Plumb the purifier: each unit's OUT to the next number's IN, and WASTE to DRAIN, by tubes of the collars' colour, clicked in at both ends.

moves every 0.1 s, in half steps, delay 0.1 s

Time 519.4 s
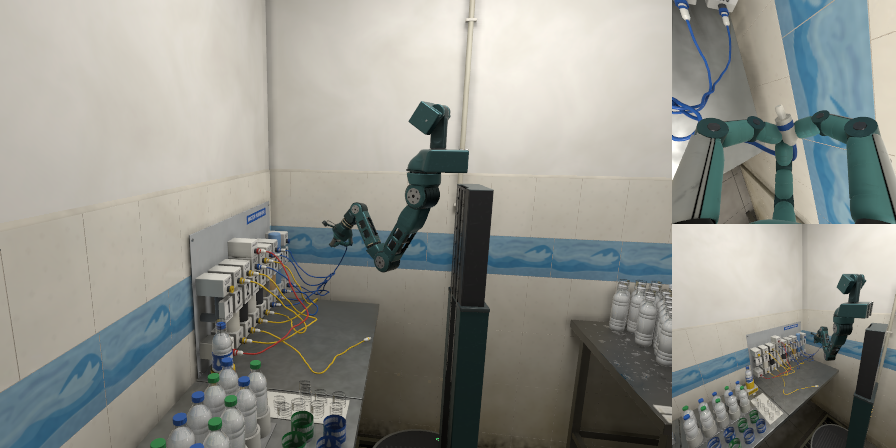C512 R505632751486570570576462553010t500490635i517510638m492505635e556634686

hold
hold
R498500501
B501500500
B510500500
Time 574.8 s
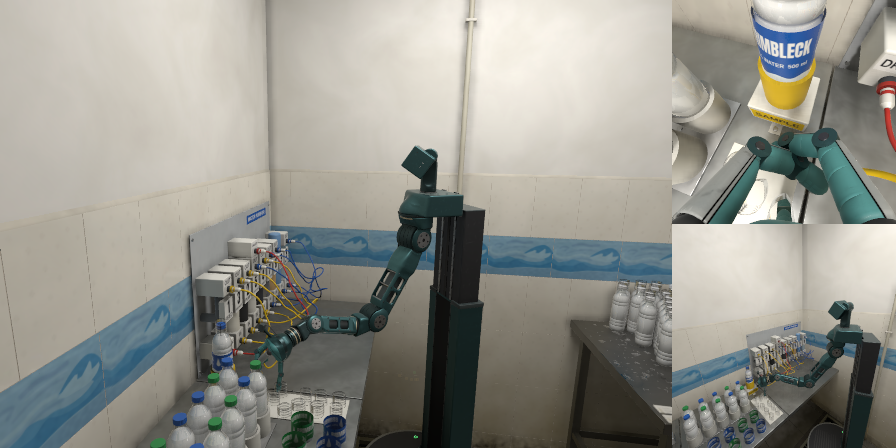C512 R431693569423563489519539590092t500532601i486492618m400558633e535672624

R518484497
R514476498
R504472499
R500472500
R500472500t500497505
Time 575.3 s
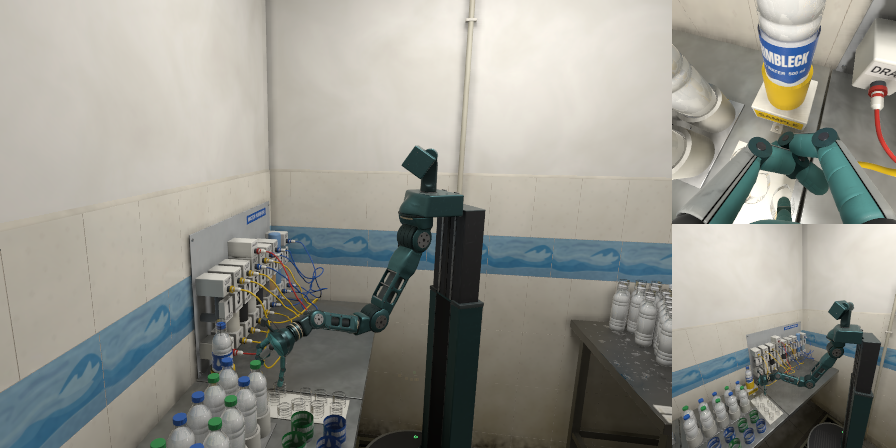C512 R433687569423563489519539590092t500532600i486492619m400558633e536672624

R502472499
R504472499
R507474496
R509476495t500498507
R510478497
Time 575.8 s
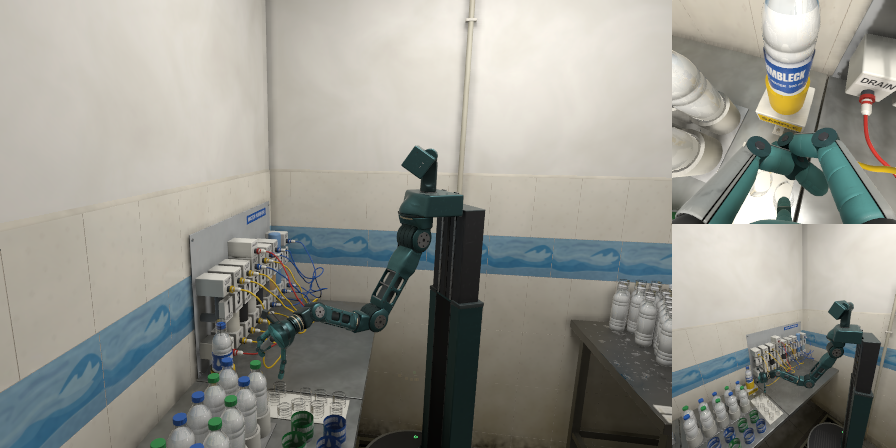C512 R434680568423563489519539590092t500531600i486492618m400558633e536672623

R510478497t500498507
R510478497
R508482498
R503490497t500498506
hold
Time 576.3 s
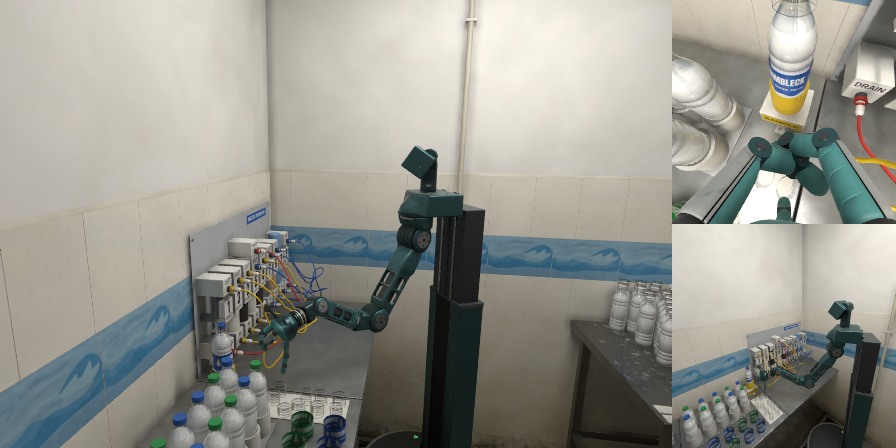C512 R436676568423562489518539590092t500532599i486492618m400558633e536671622

hold
hold
R523490500500500492500t500475526i518510511m545474517
R547478498502500483500t500446536i541524518m570460505
R559472496502500479500t500437540i545526524m558467504
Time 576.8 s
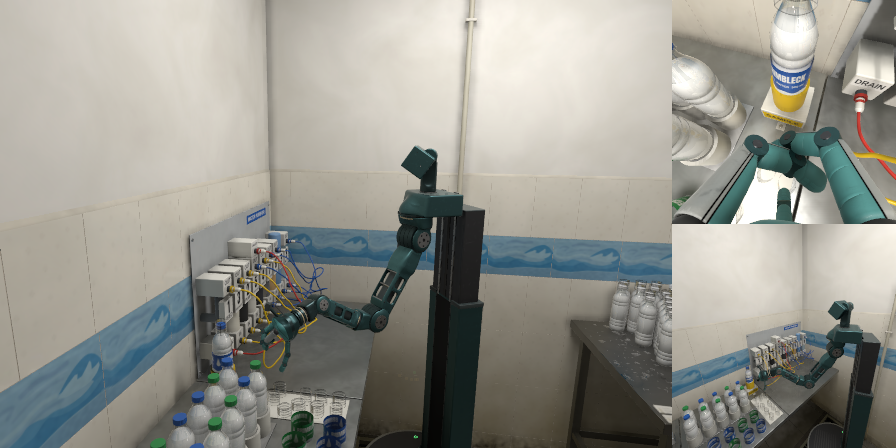C512 R441674567426567489520537590042t500515615i502501632m439535649e537672622

R559472496504502478500t500453532i536521519m523487502
R557474495504500478500t500463519i522513513m497502507
R557476495504500478500t500472511i519511508m489506506
R557482497t500477505i517510504m487508503
R559488496t500483501i515508502m487507501
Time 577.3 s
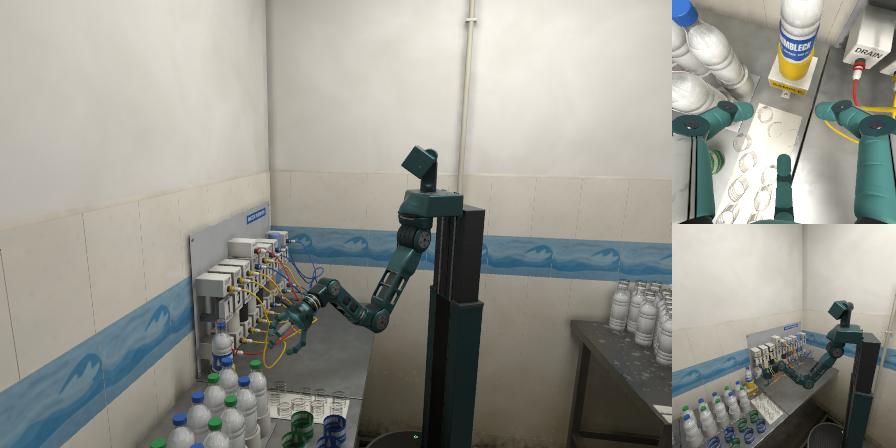C512 R456668566439578491526531591090t500447652i546527652m454527652e537670618

R559496496t500490500i509505500
R559494496
R559496496t500498500
R555496497
R534498497
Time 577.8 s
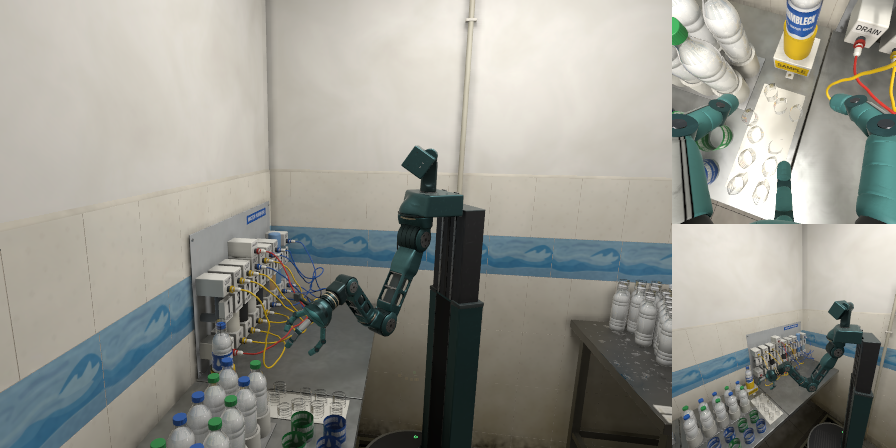C512 R471666565439578491527531591110t500437653i555532652m445532653e545674618

R512498499
hold
hold
hold
hold
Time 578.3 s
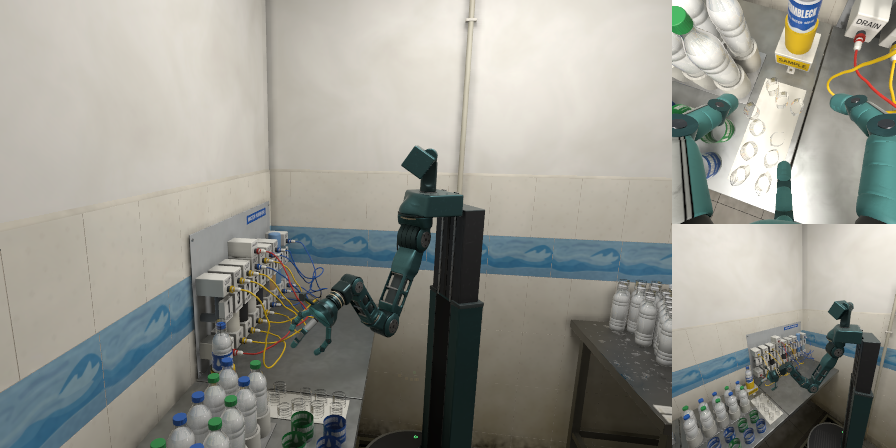C512 R473666565439579491527531591110t500437653i555532652m445532653e545674618

hold
hold
hold
hold
hold
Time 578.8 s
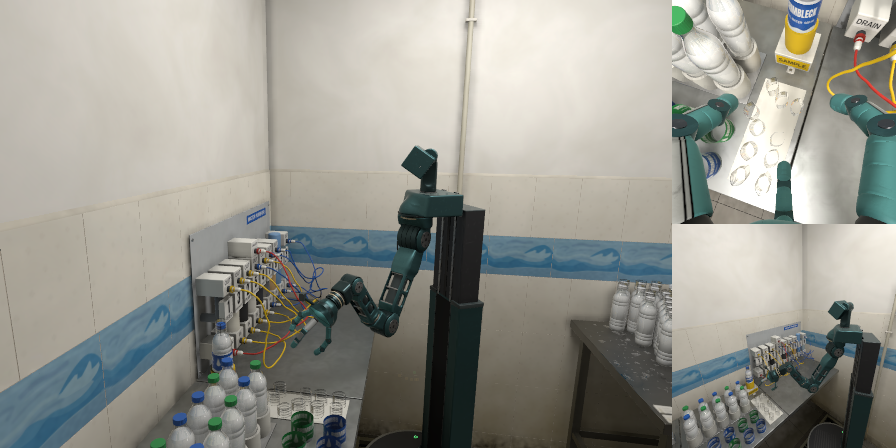C512 R473666565439579491527531591110t500437653i555532652m445532653e545674618

hold
hold
hold
hold
hold
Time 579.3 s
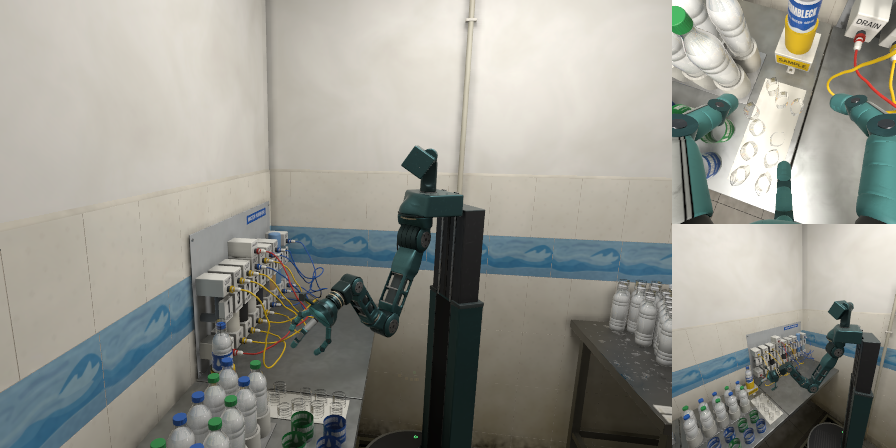C512 R473666565439579491527531591110t500437653i555532652m445532653e545674618

done
